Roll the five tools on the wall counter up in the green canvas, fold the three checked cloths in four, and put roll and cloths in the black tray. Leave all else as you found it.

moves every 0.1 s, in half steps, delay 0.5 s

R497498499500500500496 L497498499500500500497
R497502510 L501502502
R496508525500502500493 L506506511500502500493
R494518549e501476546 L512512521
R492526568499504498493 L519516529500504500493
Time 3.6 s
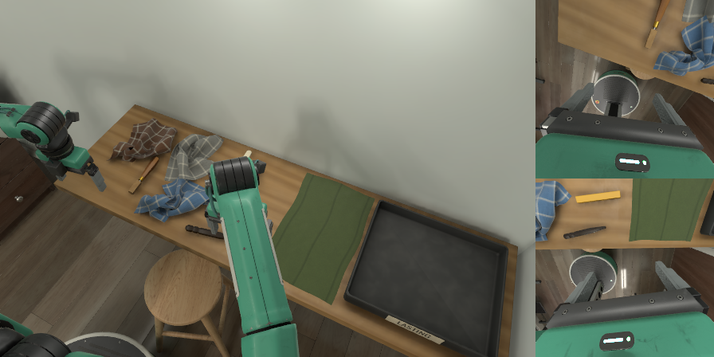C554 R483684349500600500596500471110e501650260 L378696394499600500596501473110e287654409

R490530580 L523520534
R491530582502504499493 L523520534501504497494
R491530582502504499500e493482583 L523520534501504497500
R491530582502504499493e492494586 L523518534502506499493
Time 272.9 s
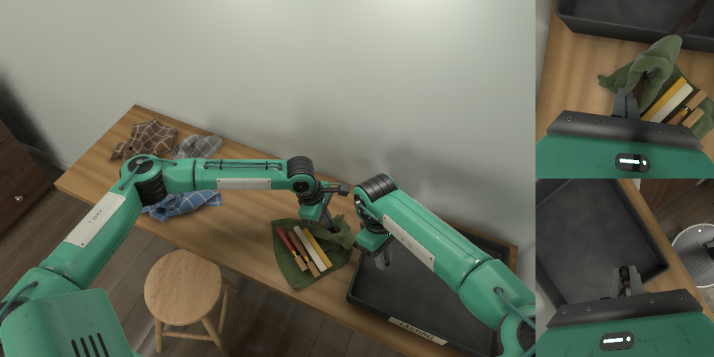C554 R569708344526592471425500434018e587628277 L543727381543589487457508410002e426677382

L488498502
L486498503
L488498502
L490498501
L492498501
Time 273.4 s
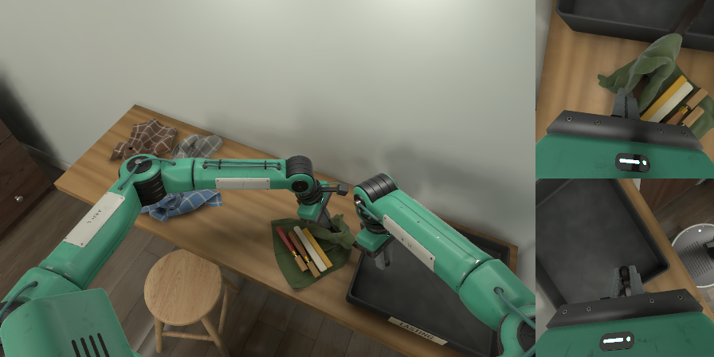C554 R569708344526592471425500434018e587628277 L542727381543589487457508410002e425677382

hold
hold
hold
hold
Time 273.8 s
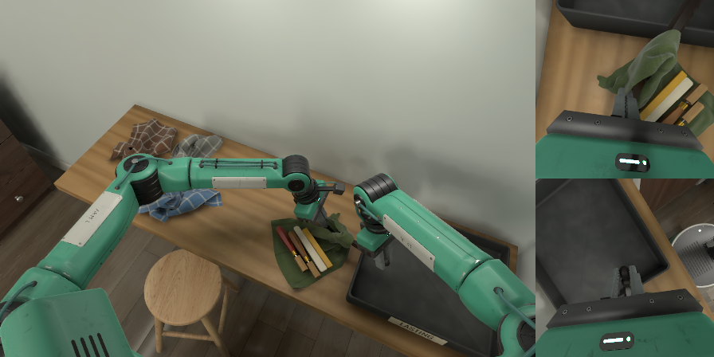C554 R569708344526592471425500434018e587628277 L540727381543589487457508410002e423677383

L494498500
L492498501
L490498501
L488498502
L486498503
L487498505
L491498503
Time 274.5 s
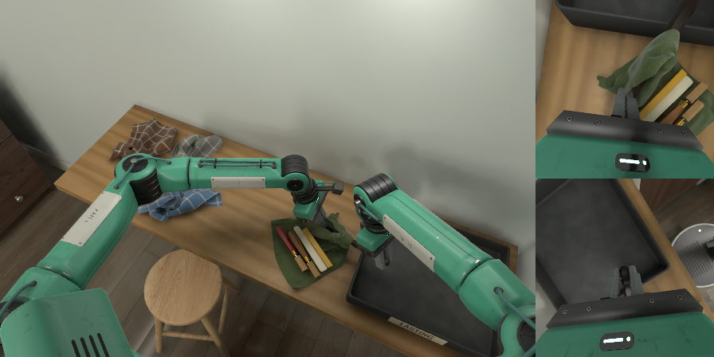C554 R569708344526592471425500434018e587628277 L539727382543589487457508410002e422677383

L492498501
hold
hold
hold
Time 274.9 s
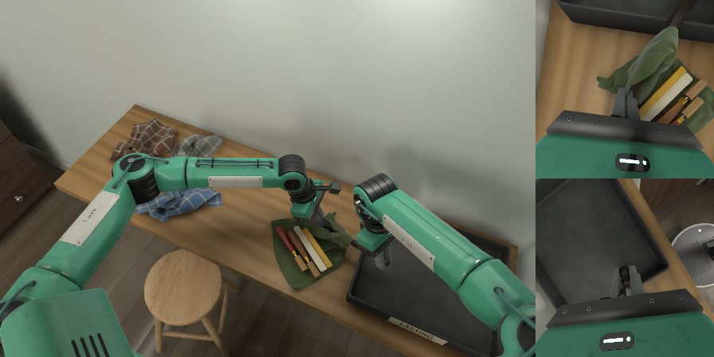C554 R568708344526592471425500434018e587628277 L538727382543589487457508410002e420677384

L492500503
L491500503
L489498504
L489498504
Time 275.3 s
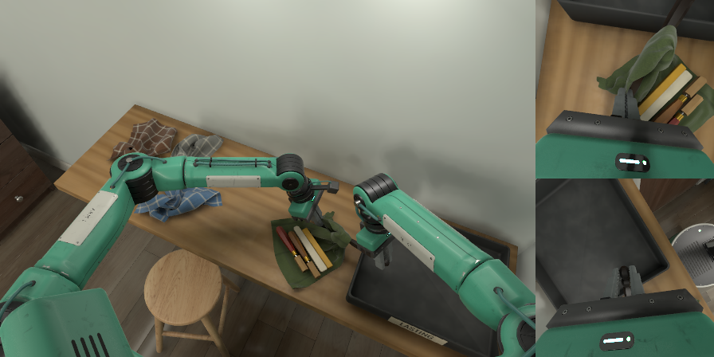C554 R568708344526592471425500434018e587628277 L537727382543589487457508410002e420677384

L489498506
L489500506
Le496494501
hold
hold
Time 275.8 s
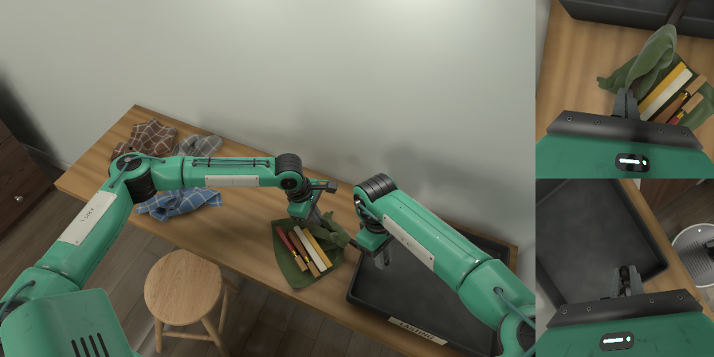C554 R568708344526592471425500434018e587628277 L536727383543589487457508410002e419677384

hold
hold
L491500505
L489500506
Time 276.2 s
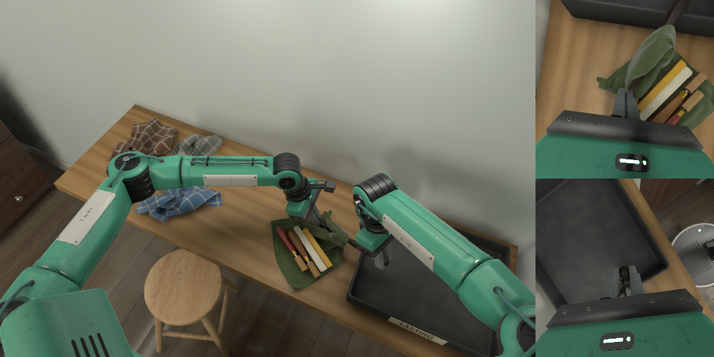C554 R568708344525592471425500433018e587628277 L535727383543589487456508410002e418676384

L487500507
L486500507
L486500507
L486500507
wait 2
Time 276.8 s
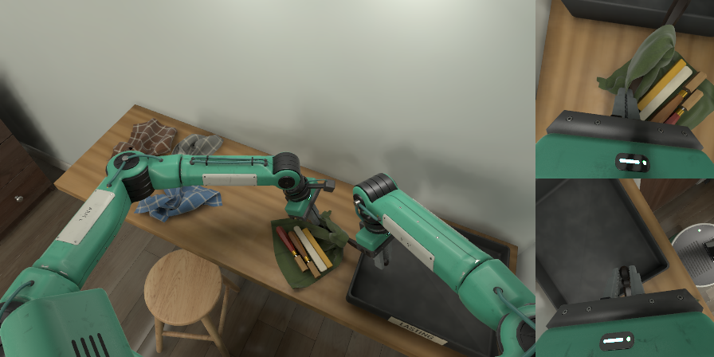C554 R568708344525592471425500433018e587628277 L534727383543589486456508410002e417676385

L492502507
hold
hold
hold
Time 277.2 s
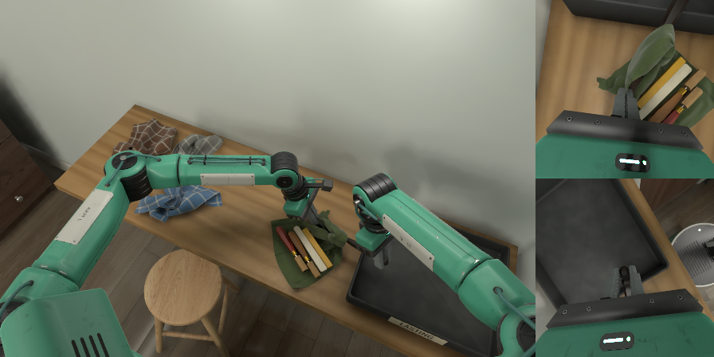C554 R568708344525592471426500433018e587628277 L533727383544589486456508410002e416676385

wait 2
L491500505499500496500
L491498505497500491500
L492498507492498484500
L494496506490498478500
L494496506490498476500
L493496505491498480500
L491498505493498486500
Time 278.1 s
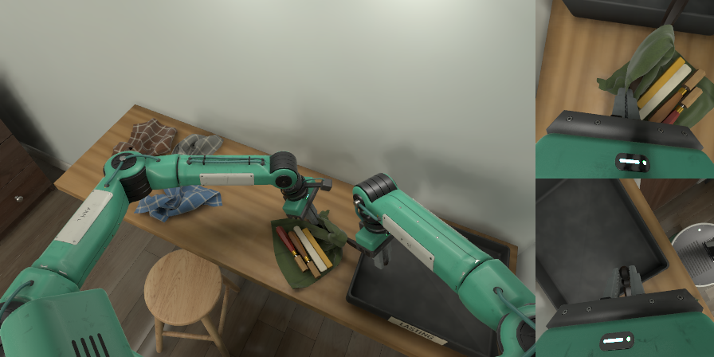C554 R568708344525592471426500433018e587628277 L533727383546588485456508411002e416677385

L492498507494500489500
hold
L492500507
hold
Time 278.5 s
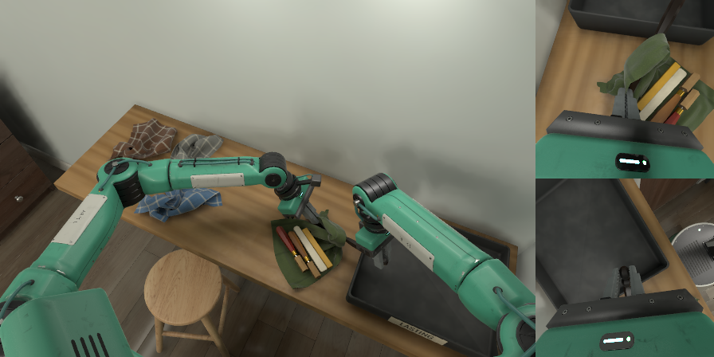C554 R568708344525592471425500433018e587628277 L534726383558579479458508410002e410683385

hold
hold
R506496492
hold
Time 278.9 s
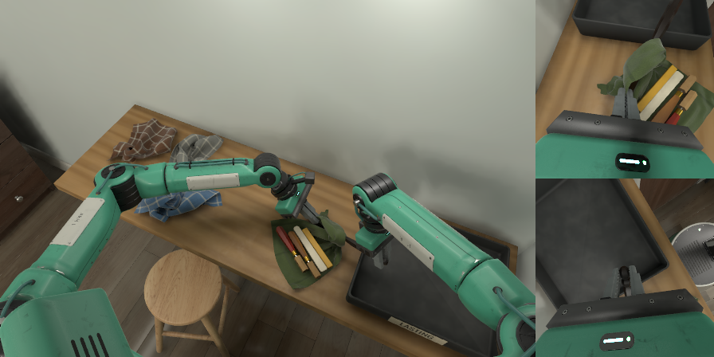C554 R568708344525592471425500434018e587628277 L534725383563574476458507410002e406687385

R507494489
R507494489
R509494488
hold
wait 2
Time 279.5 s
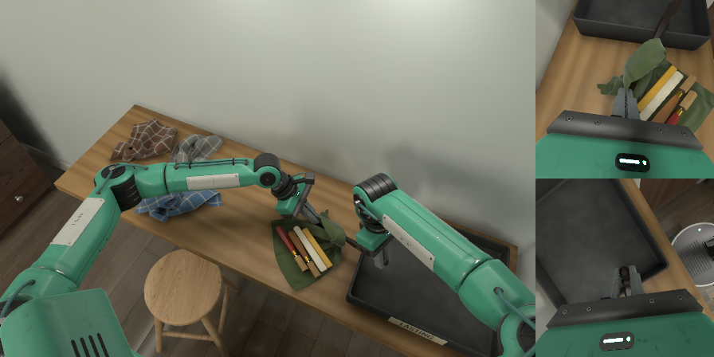C554 R568708344525592471425500433018e587628277 L534725383563574476458507410002e406687385

hold
hold
R509496488
hold
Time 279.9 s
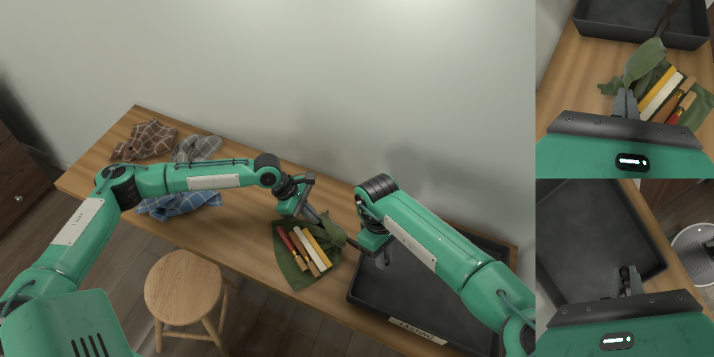C554 R568708344525593472425500433018e588628276 L534725383563574476457507410002e407687385

R509494488
R509494488
R511494488
R510496486
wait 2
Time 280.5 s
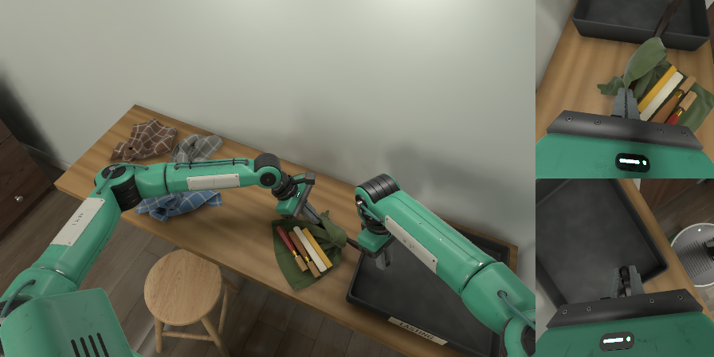C554 R569707343525593472425500433018e588628276 L534725383563573476457507410002e407687385

R507496491
hold
hold
R509496488
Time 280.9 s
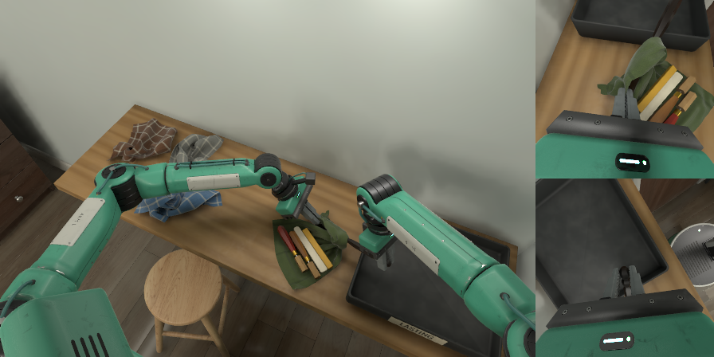C554 R569707343525593472425500433018e588627275 L534725382563573476457507410002e407687385

R511494488
R510494486
R510494486
hold
R511494488
hold
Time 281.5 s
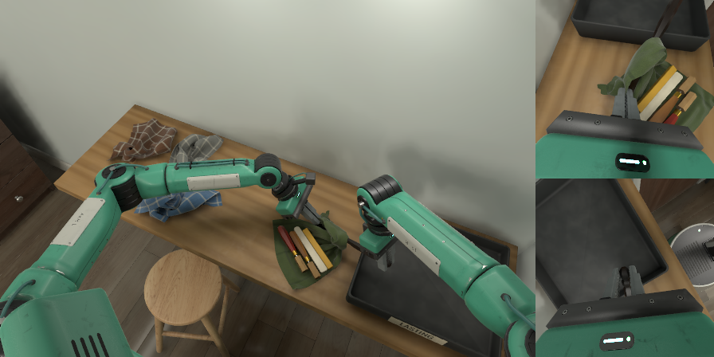C554 R569707342525593472425500433018e589627275 L535725382563573476457507410002e407687384

hold
hold
hold
hold
